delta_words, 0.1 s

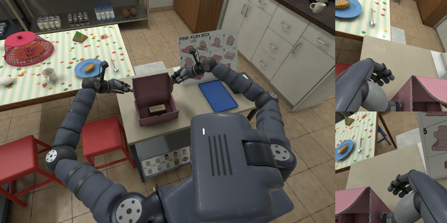R 48 670 719, -76 56 -33, -9 41 91, 46, tips 14 16 124, 21 76 125, 4 77 125, -13 77 122, -27 76 109. L -188 669 649, 82 55 14, 42 -40 -81, 45, tips 14 -16 124, 21 -76 126, 4 -77 125, -12 -77 122, -27 -81 109. Base. Camera 1596, 2 80 60, 100 -3 0

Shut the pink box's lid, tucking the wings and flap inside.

R left 15 up 2 near 8 ccw 2 tipleft 1 close 8t501504500i500495500m500495500r500495500l500494500 L right 17 up 1 away 1 cw 2 tipright 1 close 8t501496500i500506500m500505500r500505500l500504500 B500500500
